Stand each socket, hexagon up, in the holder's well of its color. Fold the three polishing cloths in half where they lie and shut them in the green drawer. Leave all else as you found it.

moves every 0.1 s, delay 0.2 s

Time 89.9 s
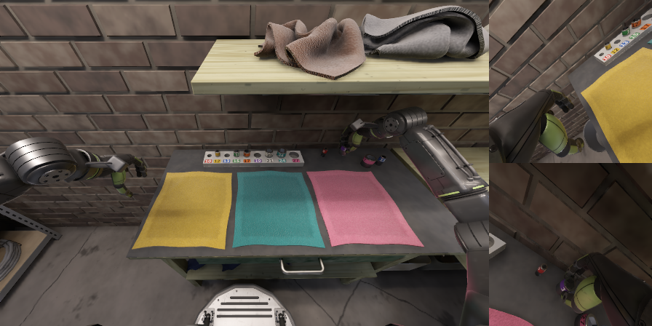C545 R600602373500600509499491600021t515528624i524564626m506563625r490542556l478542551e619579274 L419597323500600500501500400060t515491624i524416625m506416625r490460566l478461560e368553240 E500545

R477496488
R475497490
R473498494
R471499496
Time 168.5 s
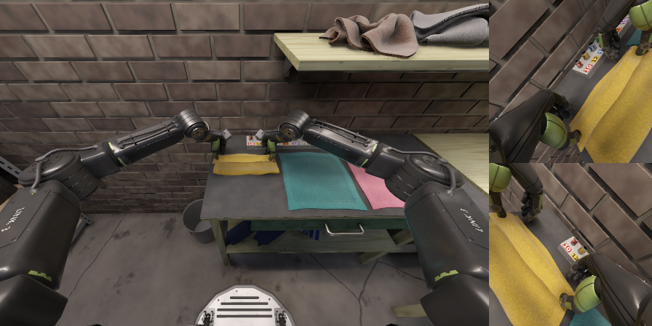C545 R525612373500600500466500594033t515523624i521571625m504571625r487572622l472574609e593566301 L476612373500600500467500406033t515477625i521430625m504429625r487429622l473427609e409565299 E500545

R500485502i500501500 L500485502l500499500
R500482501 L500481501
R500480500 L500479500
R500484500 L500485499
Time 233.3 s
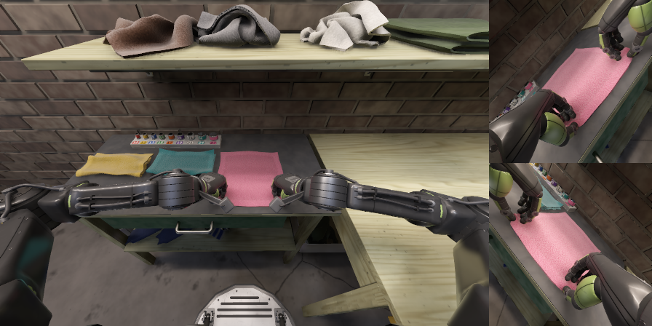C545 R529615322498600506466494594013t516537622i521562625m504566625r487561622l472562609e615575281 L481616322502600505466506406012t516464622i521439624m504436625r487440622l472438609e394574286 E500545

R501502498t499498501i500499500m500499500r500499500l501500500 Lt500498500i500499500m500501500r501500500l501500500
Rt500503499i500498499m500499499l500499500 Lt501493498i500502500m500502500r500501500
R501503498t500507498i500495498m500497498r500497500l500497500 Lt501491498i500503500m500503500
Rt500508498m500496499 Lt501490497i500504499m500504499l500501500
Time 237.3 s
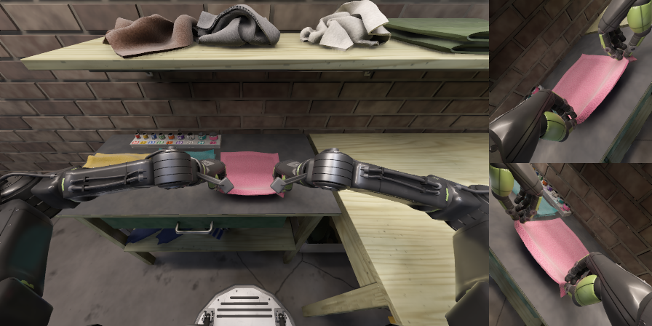C545 R529605326499600503466496594001t516544621i521559625m505561625r487555622l473558609e613570285 L481605326501600504466504406000t516454621i521441626m504444625r487448622l472446609e396568289 E500545

R498489510 L502489510499500500500i499518493
R498489511499500499500 L501490511499500500500
R499490513 L501491513
R500491515l500499500 L500491514t501479490r500501500
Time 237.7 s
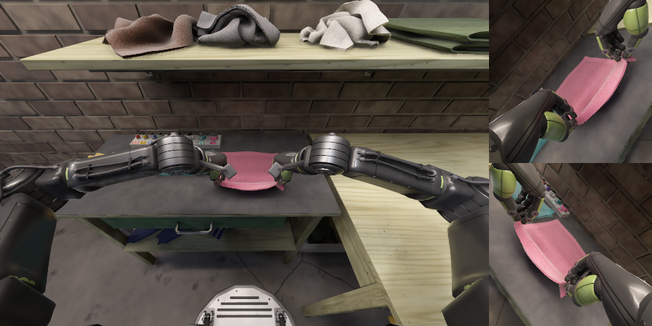C545 R529601330500600501466499594001t516544621i521559625m505560624r487555622l473558609e611568288 L482601330500600501466501406000t517454622i522441626m504444625r487448622l472447609e398566291 E500545

R500492515 L500492515i497518493
R500492516 L500492516e504492504
R500493518 L500493518t501479489i497519493m501507497
R500495519e496495505 L500495519l500501500
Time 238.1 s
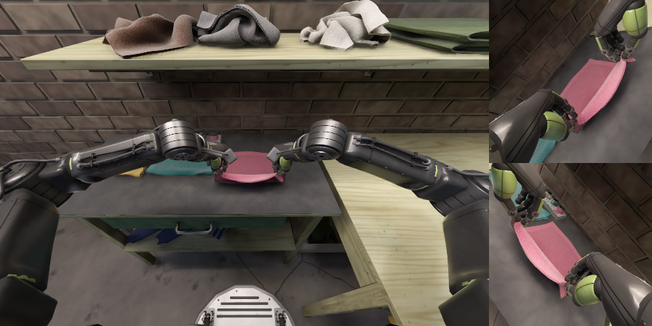C545 R529597337501600500466500594001t516544621i521559625m505560624r487555622l473557609e609566290 L482597337500600501466501406000t517454622i523441626m504445625r487449622l472447609e399564293 E500545

R500496520 L500496520r500501500
R500496520 L500496520t502478489i498520492
R500499520 L500499520
R500503520 L500503520
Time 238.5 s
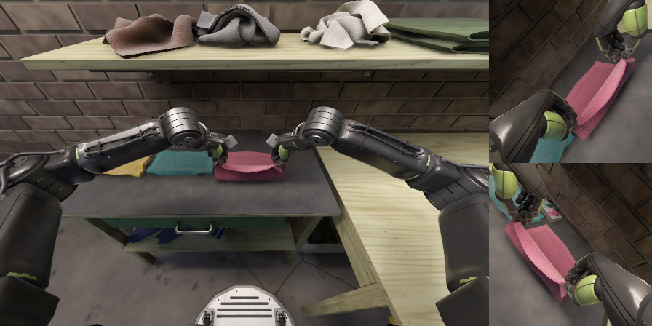C545 R529595345501600500466500594001t516544621i521559625m505560624r487555622l473557609e606564293 L482595345500600500466501406000t517454622i522441626m504446625r487449622l472448609e402562295 E500545

R500505520 L500505520
R500505520 L500505520
R500507518 L499507518
R500509516 L500509516
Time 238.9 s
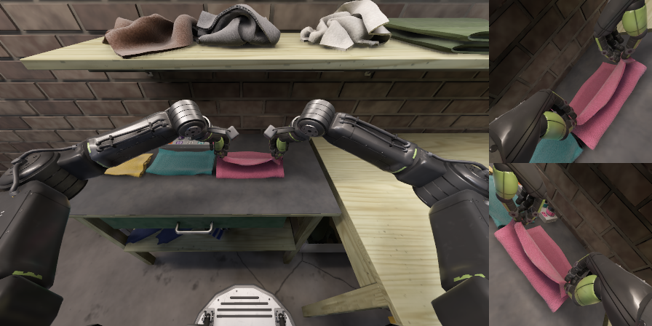C545 R529596354501600500466501594001t516544621i521559625m505560624r487555622l473557609e603565295 L482596354500600500466501406000t516454622i521441626m504446625r487450622l472448609e405562297 E500545

R500510515 L500510515
R500510514 L500510514
R500510514500500501500 L500510514
R500510512 L500510513
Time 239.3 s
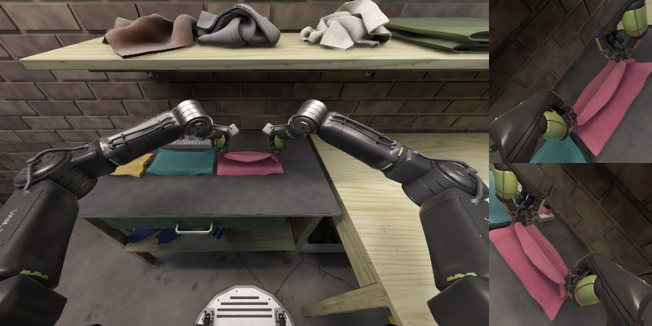C545 R529600362501600500466501594001t516544621i521559625m505560624r487555622l473557609e600567297 L482600362500600500466501406000t516454622i521441626m504446625r487450622l472448609e408564298 E500545

R500510510 L500510511
R501511510i500484494 L500510509
R500510509501500500500 L499510508
R500510508i499484494m500493497 L499510508
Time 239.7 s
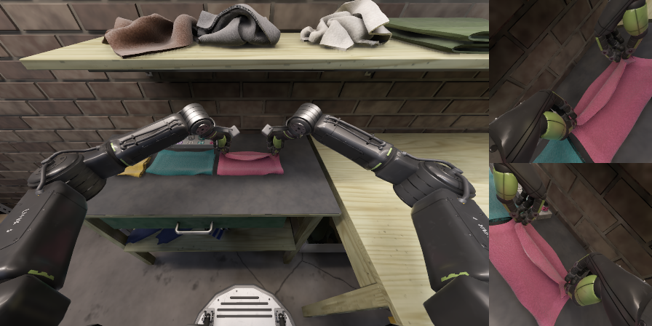C545 R529605368500600499466501594001t516544621i521559625m505560624r487555622l473557609e597569298 L482605368500600501466501406000t516454622i521441626m504446625r487450622l472448609e411566299 E500545

R500510507 L500510507
R500509506 L501509506
R500505503e497499502 L500505503
Rt503521490
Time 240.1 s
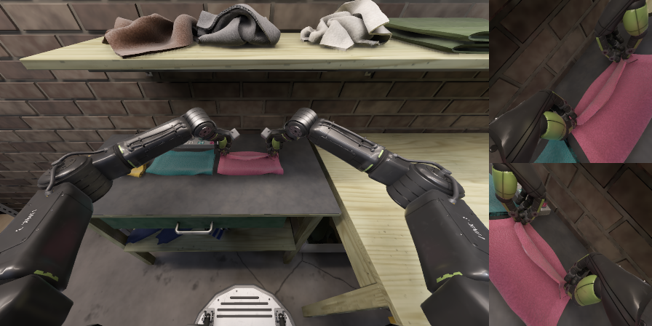C545 R529610372500600500465500594001t516544622i521559625m504560624r487555622l473557609e595571299 L482610372500600501466501406000t516454622i521441626m504446625r487450622l472448609e413569300 E500545

hold
hold
Rr500499500
hold
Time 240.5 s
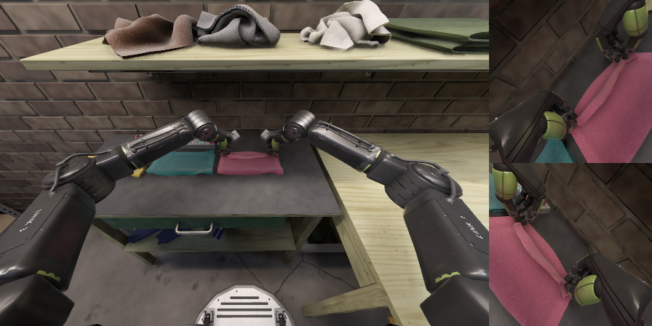C545 R529612373500600500465500594001t516544622i521559625m504560624r487555622l473557609e595571299 L482612373500600501466501406000t516454622i521441626m504446625r487450622l472448609e413569300 E500545

Rm500493498 Li499520492
R500498498t502512494i500489496m500497499r500504500l499503500 Lt501487493i499513494m500502498r500495501l499496501
R500497498t500494500i500502499m500505500r501508500l500508501 L500497498t499507500i500499498m500491500r500490500l499487501
R500497498t499480503i500511500m500511501r500518500l500512500 L500497497t498523502i500488499m500486500r500480500l499481500
Rt499477503i500514500m500512500r500514500l499514500 Lt499526503i500487500l501486499
Rl500511499 Lt499521502i500488500m500488501r500491500
Rt500492500i500504500m500503500r500504500 Lt500508501i500496500m500494501r500494500l501494499
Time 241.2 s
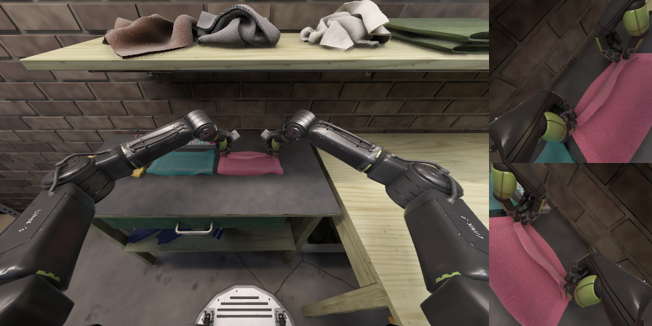C545 R529612373500600500465500594010t516538622i521562625m504565625r488563622l472564610e595571299 L482612372500600501466501406007t516460622i521438625m504438624r487440622l471437610e413569300 E500545

Rt500498500 Lt500502500
hold
Rt500501500i500499500m500499500r500499500l500499500 Lt500498500i500501500m500501500r500500499l501500500
R500495499t500506499r500495500l500495500 L500495500r500501500l500501500
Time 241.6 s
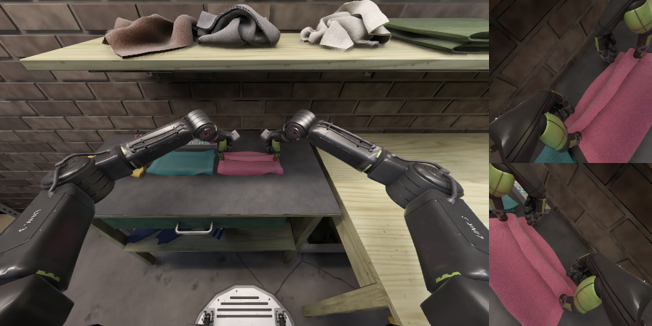C545 R529612373500600500465500594037t515521624i521572625m504573625r487573622l472575609e595571299 L482612372500600501466501406037t515479625i521427625m504428626r487428622l472426609e413569300 E500545

R500489500t500501500r500499500l500499500 L500489500t500499500r500501500
R500485500 L500485500e501490503
R499485500t500501500i500497500m500497500r500495500l500496500 L500485500t500496500i500503500m500504500r500504500l500504500
R500489497501502500500t500504500i500496500m500495500 L499489498500498500500t500495500i500505500m500506500r500505500l500506500
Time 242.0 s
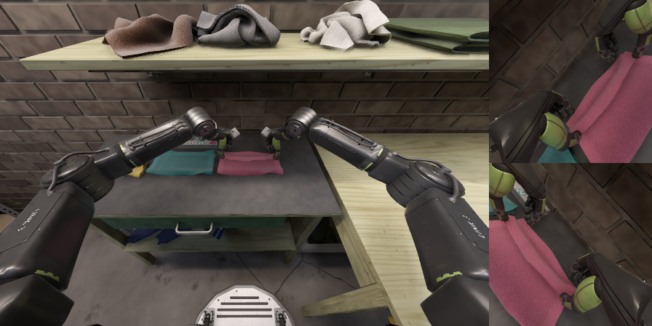C545 R529609373500600500466500594033t515524624i521572625m504572625r487570622l472572609e595570299 L482609373500600501466501406034t515478624i521428625m504429626r487428622l472426609e413568300 E500545

R501494493502505501500i500496500l500495500 L498494494502495499500t500495500i500505500r500505500
R502498490503506501500t500504500i500496500m500495500 L498497492503494499500t500496500i500505500m500504500r500504500l500504500
R503499490503506501500t500499500i500501500m499500500 L498499491503494499500t500496499i500502499m500502499
R503499490503506500500t501508498i500496499m500498499 L498499491503494499500t500498500i500502500m500501500
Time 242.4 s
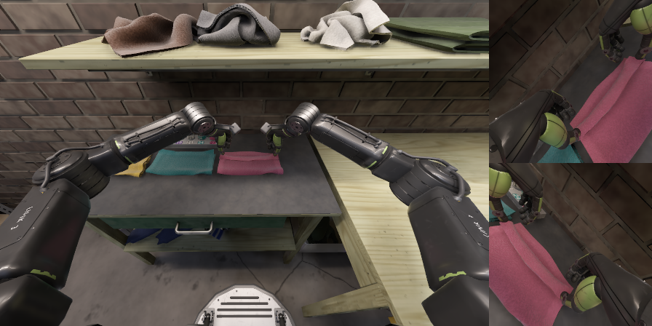C545 R529605371499600502470498595026t515527624i521568625m504567625r487565622l472568609e596568299 L482605372501600503470503405024t515473624i521433625m504434626r487433622l472432609e412565300 E500545

R503499490503507500500t500501500i500499500m500499500 L498499491503493499500t500496499i500502500m500502500
R502501490503506500500t501509498i500495499m500497499 L498501492502494500500t500492498i500504499m500503499
R502503491502504501500t501514496i500493498m500496499 L499503493501496500500t500501500i500501500m500499500
R501507494501503501500t500499500i500501500m500501500 L499507495501497500500i500499500m500499500
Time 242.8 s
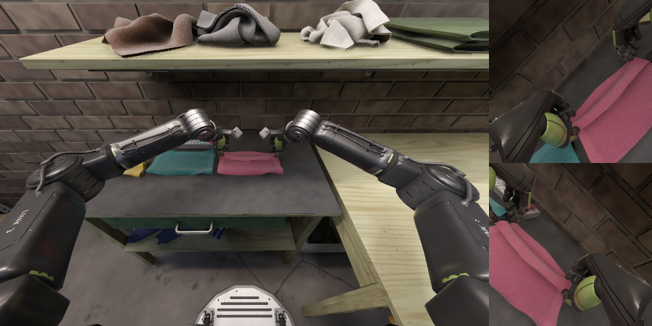C545 R530605368499600507480493598020t516531623i521565625m504565625r487565622l472567609e599570297 L481605368502600507480507402018t515469624i521436625m504436625r487435622l472433609e410567299 E500545

R500511496t500501500i500500501m500499500 L499511496i500498501
R499513497t499490503i500504502m500502501 L500513497
R500511497i500501501 L500512497
R500507498m500501501 L500507498
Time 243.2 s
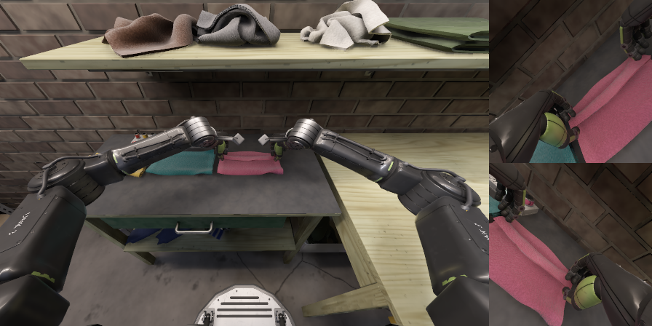C545 R531609366498600508483491598013t516535622i521563625m504564624r487565622l472567609e600572295 L480609367501600508483508402019t515470624i521436625m504436625r487435622l472434609e409569298 E500545

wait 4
L500499499
R500500499 L500500499
hold
R500501499 L500501499
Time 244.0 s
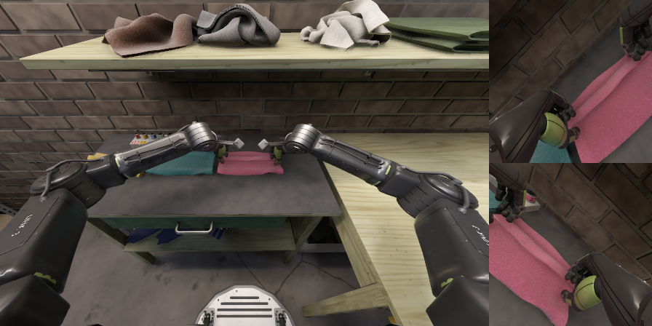C545 R531612365498600508483491598020t515530624i521564625m504565625r487565622l472567609e600574294 L481612366501600508483508402020t515471624i521436625m504436625r487435622l472434609e409571298 E500545

R500501499
R500501499 L500501499
R500501500t500497500i500504500m500503500r500503500l500502500 L500500500t500503500i500497500m500497500r500497500l500497500
R500500501t500496500m500504500 L500500501m500496500
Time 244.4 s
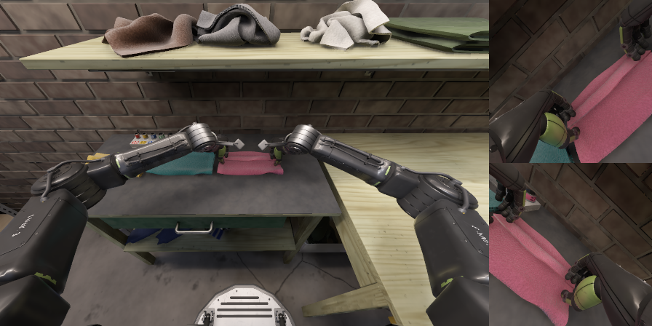C545 R531613365498600508483491598020t515530624i521564625m504565625r487565622l472567609e600574294 L481613366501600508483508402020t515471624i521436625m504436625r487435622l472434609e409571298 E500545

R499500501t500493500i500508500m500508500r500505500l500505500 L500500502t500506500i500493500m500492500r500495500l500494500
R499500502t500492500i500507500m500508500 L500500502i500495500m500493500
Rt500489501i500509500m500510500r500506500l500506500 L500500502t500506500i500494500m500494500r500494500l501494500
R500500501t500490501i500508500m500508501 Lt500506500r500496500
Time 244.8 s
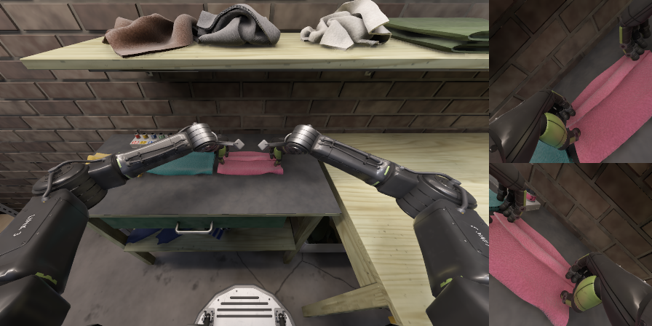C545 R531613366498600508483491598026t515527624i521568625m504567625r487568622l472570609e600574295 L481613367501600508483508402026t515473624i521433625m504432625r487432622l472430609e409572298 E500545

R500500501t500488500i500509499m500510500r500506500l500506500 L500500501t500509500i500495500m500496500r500494500l500494500
R500500501i500507500m500508500 L500500502t500509500
R500500501t500488500i500504500m501510500r500505500l501505500 L500500502t499511500i500494500m500495500r500494500l500495500
R500500501t500490500i500500501l501504500 L500500501i500496500r500496500l500496500
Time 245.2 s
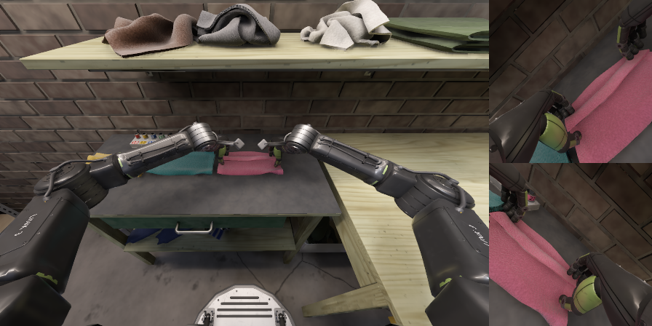C545 R530613367498600508483491598043t515519624i521578625m504577625r487574622l472576609e600574295 L481613368501600508483508402039t515480624i521426625m504426625r487426622l473424609e410572298 E500545

R500500501t499488499i500501500m500502500r500506500l501504500 L500500501t499511500i500494500m500494500r500495500l501496500
Rt499490499m499498500l500504500 L500500501t500510500l500497500
R500501500t499488499i500504500m499500500r500506500 L500500501t500513500i500494500m500494500r500494500l500494500
R500501501l500502500 L500500501
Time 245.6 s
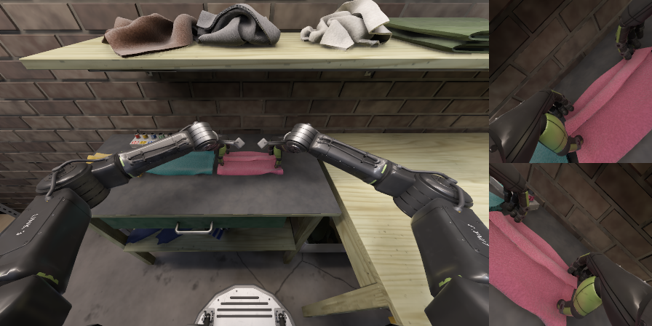C545 R530613368498600508483492598058t516510624i521581625m505586625r487580622l473582609e599574295 L481614369501600508483508402052t515487624i521420625m504420625r487420622l472418609e411572298 E500545

R500500501t499489499i500505500m500504500r500506500l500506500 L500500501t500513500i500495500m500494500r500494500
R500500500t499490500i500504500 L500501501t500512499l501499500
R500501500t499489499i500506500m500505500r500506499l500506499 L500501501t499514499i500494500m500494500r500494500l501497499
R499501500l500503499 L499501501i500496500
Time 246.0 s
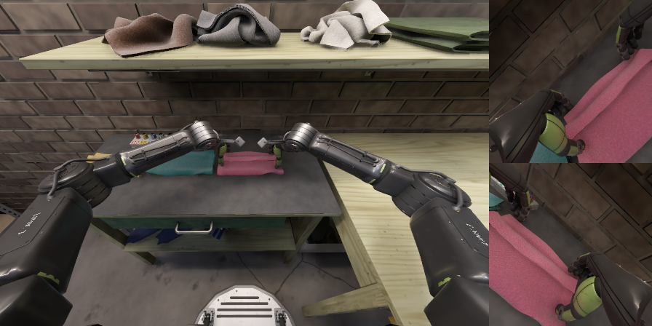C545 R530613369498600508483492598068t515503623i521585625m504586625r487586622l473587609e599574295 L481614370501600508483508402065t515495624i521414625m504414625r487414622l472412609e411572299 E500545

R499501500t499489499i500506500m500506500r500505500l500505498 L499501501t499513498i500494500m500495500r500494500l500495499
R500501500 L500501500
R500500500t499489498i500505500m500506500r500506500l500505498 L500501500t499512497i500494500m500494500r500495500l500496499
R500501500t499492498 L500501501m500496500l499495498
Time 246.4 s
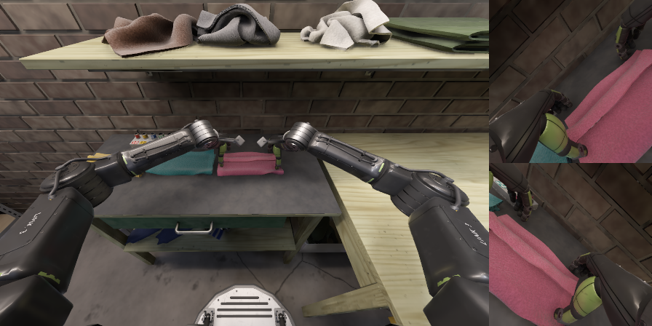C545 R530613369498600508483492598080t515497624i521592625m504592625r487592621l472593608e598574296 L481613372501600508483508402080t516503624i521408626m504408625r487407622l473408608e412571299 E500545

R500501500t499491498i500505500m500506500r500506500l500505498 Lt499510498i500495500m500494500r500495500l499494497
R500501501t500494499i500504500 L500500501
Rt500496499 Lt500504499
Rt500498499 Lt500501500
